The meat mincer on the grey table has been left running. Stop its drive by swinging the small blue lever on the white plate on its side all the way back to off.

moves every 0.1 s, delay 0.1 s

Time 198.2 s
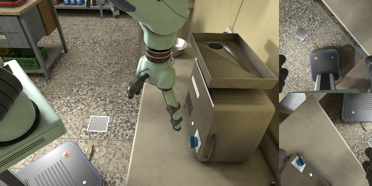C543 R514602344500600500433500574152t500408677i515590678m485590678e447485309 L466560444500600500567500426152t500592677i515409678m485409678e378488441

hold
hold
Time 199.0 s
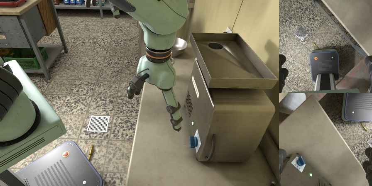C543 R514602344500600500433500574152t500408677i515590678m485590678e447485309 L466560444500600500567500426152t500592677i515409678m485409678e378488441

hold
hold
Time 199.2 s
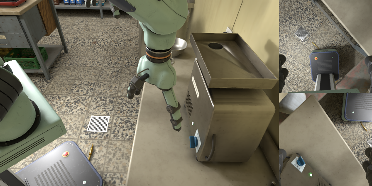C543 R514602344500600500433500574152t500408677i515590678m485590678e447485309 L466560444500600500567500426152t500592677i515409678m485409678e378488441

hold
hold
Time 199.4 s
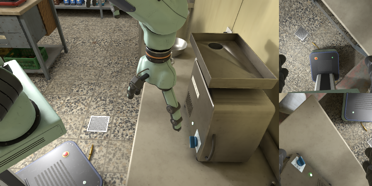C543 R514602344500600500433500574152t500408677i515590678m485590678e447485309 L466560444500600500567500426152t500592677i515409678m485409678e378488441

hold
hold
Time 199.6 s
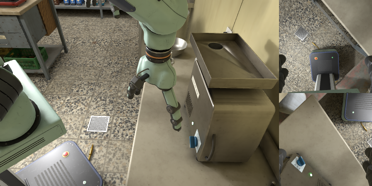C543 R514602344500600500433500574152t500408677i515590678m485590678e447485309 L466560444500600500567500426152t500592677i515409678m485409678e378488441

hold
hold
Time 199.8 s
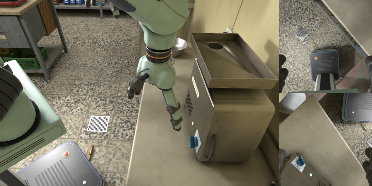C543 R514602344500600500433500574152t500408677i515590678m485590678e447485309 L466560444500600500567500426152t500592677i515409678m485409678e378488441

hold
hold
